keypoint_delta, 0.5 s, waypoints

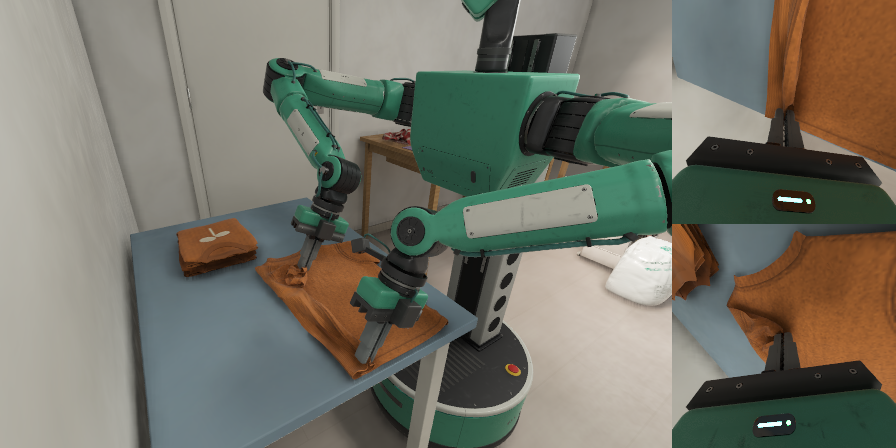R -68 402 617, -36 91 -22, 86 42 30, 2. L 49 409 374, -36 90 -23, 77 43 48, 3. Base. Camera 433, 0 44 90, 100 0 0

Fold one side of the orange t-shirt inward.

R514504510493496495500501496 L500500500503502502496498498 B500500500
